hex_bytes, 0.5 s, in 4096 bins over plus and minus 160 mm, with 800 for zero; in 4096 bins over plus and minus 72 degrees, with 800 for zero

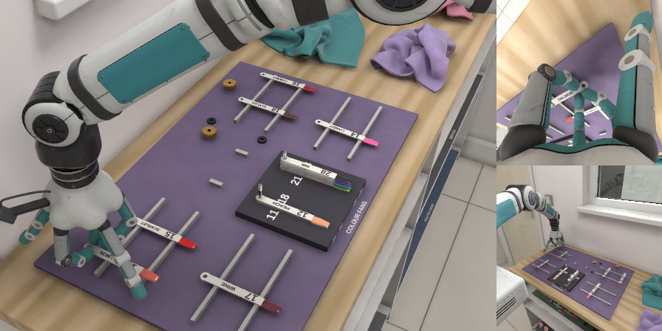R -218 671 564, 0 100 -1, 47 1 88, 11, tips 0 -13 132, 101 -33 139, 7 11 132, -9 12 132, -104 -34 137. Base. Camera 713, 0 67 74, 100 -1 0

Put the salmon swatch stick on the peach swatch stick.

53FBAE6948458037FEF418008008007F480581080080080080D7F58037FD7FE7F5800800800
